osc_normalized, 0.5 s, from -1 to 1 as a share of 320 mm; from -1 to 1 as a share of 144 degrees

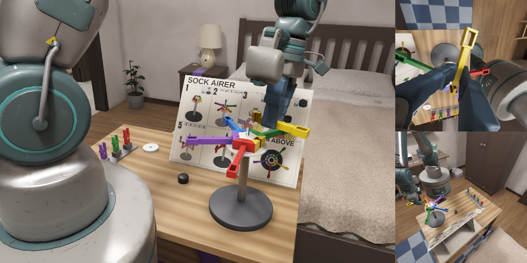R 426 -155 280, -24 0 -97, -97 -1 24, 11. Camera -121 -410 543, 69 58 -44, 65 -76 1

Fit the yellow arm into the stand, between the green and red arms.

[0.007, -0.017, -0.081, -0.001, 0.001, 0.003, 1.00]
